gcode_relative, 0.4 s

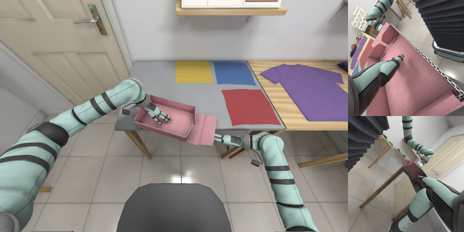R 374 -212 721, 13 40 -91, 29 86 42, 81, tips 13 -32 89, 18 110 89, 3 111 91. L 500 108 771, 15 20 -97, 19 96 22, 25, tips 46 -87 63, 22 -120 81, 4 -129 85. Base. Head 0 45. Camera 178 -1 1281, 54 0 -84, 0 -100 0

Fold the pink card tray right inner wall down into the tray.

T1 G91 G1 X8.8 Y26.4 Z3.6
T2 G91 G1 X0.0 Y0.0 Z0.0 A0.0 B0.0 C0.0 S9.9
T2 M100 (middle) -0.3 1.3 0.7
